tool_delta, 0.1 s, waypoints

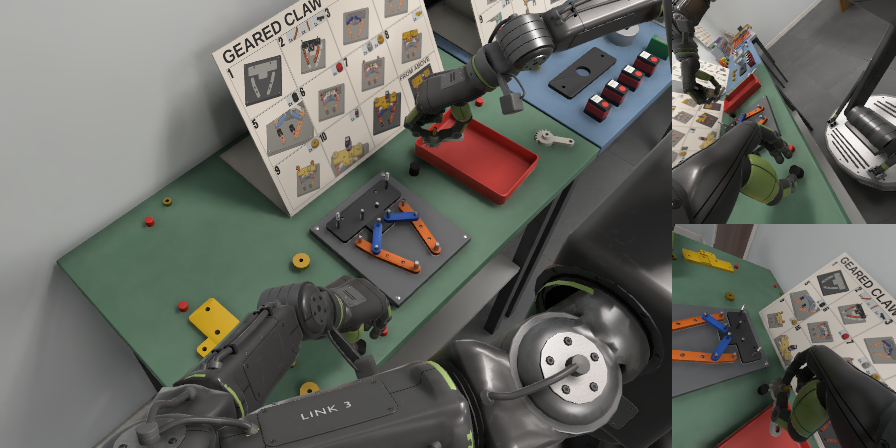R 164 823 746, -2 100 -2, -100 -2 10, 4, tips 18 33 106, 19 59 108, 6 45 63, -10 42 56, -22 42 51. L 39 871 406, 1 100 -1, -71 0 -70, 22, tips 16 -29 124, 23 -65 125, 6 -66 124, -10 -40 65, -21 -39 59. Base. Camera 915, 0 82 57, 100 0 0

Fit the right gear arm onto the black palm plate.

R554546502500499498496t499503498i500495498m500499501r500499501l501499501 L500499500500500500504t499503501i500498501m500499501r500499501l500500499 B500500500
